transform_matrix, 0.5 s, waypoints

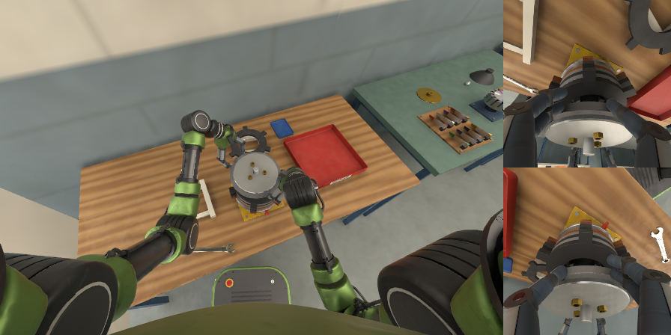R 433 -112 1021, 23 28 -93, -84 54 -5, 59, tips 0 -38 146, 12 37 146, -12 40 147. L 568 47 1022, -24 -28 -93, 67 -74 5, 57, tips 0 37 145, 12 -37 146, -12 -39 147. Base. Camera 102 -3 1718, 52 -2 -85, -3 -100 0
right matrix: -0.488 -0.841 0.234 0.433 -0.795 0.539 0.277 -0.112 -0.359 -0.051 -0.932 1.021; gripper: 0.059; thumb: 0.000 -0.038 0.146; index: 0.012 0.037 0.146; middle: -0.012 0.040 0.147
left matrix: 0.707 0.665 -0.241 0.568 0.604 -0.745 -0.284 0.047 -0.368 0.055 -0.928 1.022; gripper: 0.057; thumb: 0.000 0.037 0.145; index: 0.012 -0.037 0.146; middle: -0.012 -0.039 0.147
base: 0.000 0.000 0.000

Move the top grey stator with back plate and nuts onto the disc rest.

right matrix: -0.440 -0.867 0.233 0.428 -0.810 0.496 0.313 0.031 -0.387 -0.051 -0.921 1.048; gripper: 0.057; thumb: 0.000 -0.040 0.146; middle: -0.012 0.030 0.146
left matrix: 0.689 0.679 -0.254 0.545 0.610 -0.732 -0.303 0.180 -0.392 0.054 -0.918 1.043; gripper: 0.060; thumb: 0.000 0.041 0.146; middle: -0.012 -0.035 0.147
